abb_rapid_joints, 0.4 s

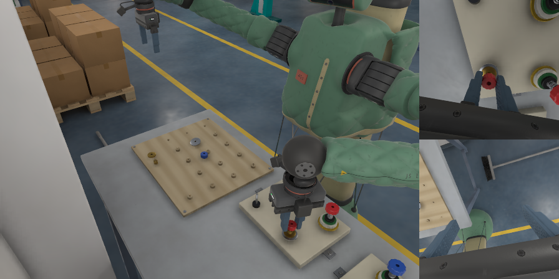R joints 125 64 -100 112 -68 104 -131, 645 -367 1091, 0 0 -100, 0 -100 0, 110. L joints 121 73 -116 117 99 -89 -69, 647 439 887, 0 0 -100, -93 36 0, 23. Torso joints 466. Camera 1048 765 1497, -40 -70 -59, -86 52 -3
T_ROB_R: MoveAbsJ [125.2,63.6,-100.0,111.6,-67.7,103.9,-130.5], vmax, fine, tool0;
T_ROB_R: g_MoveTo 110.0;
T_ROB_L: MoveAbsJ [120.9,72.6,-116.2,117.0,99.3,-88.7,-69.0], vmax, fine, tool0;
T_ROB_L: g_MoveTo 23.4;
Set_torso [466.0];

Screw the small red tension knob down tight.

T_ROB_R: MoveAbsJ [125.1,63.5,-100.0,111.5,-67.7,103.9,-130.5], vmax, fine, tool0;
T_ROB_L: MoveAbsJ [120.2,72.8,-115.2,116.8,99.1,-89.1,-120.3], vmax, fine, tool0;
T_ROB_L: g_MoveTo 13.5;
